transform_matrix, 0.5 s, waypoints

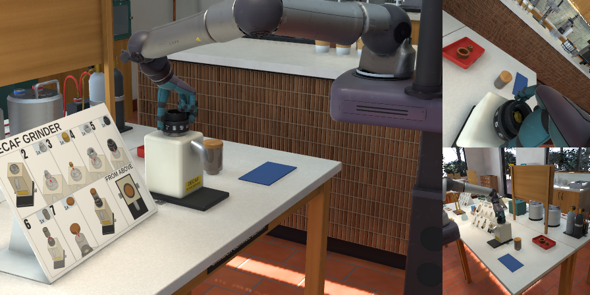R 569 74 204, -1 1 -100, -33 -95 0, 88, tips 15 -5 124, 24 98 126, 7 98 125, -10 41 66, -22 39 60. Base. Camera -216 1616 675, 37 -88 -30, -92 -39 1
matrix: 0.946 -0.325 -0.008 0.569 -0.325 -0.946 0.005 0.074 -0.009 -0.002 -1.000 0.204; gripper: 0.088; thumb: 0.015 -0.005 0.124; index: 0.024 0.098 0.126; middle: 0.007 0.098 0.125; ring: -0.010 0.041 0.066; little: -0.022 0.039 0.060
base: 0.000 0.000 0.000

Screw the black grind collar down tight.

matrix: 0.790 0.613 0.002 0.569 0.613 -0.790 -0.008 0.074 -0.003 0.008 -1.000 0.206; gripper: 0.085; thumb: 0.015 -0.002 0.124; index: 0.024 0.095 0.126; middle: 0.007 0.095 0.125; little: -0.021 0.039 0.060
base: -0.001 0.000 0.000
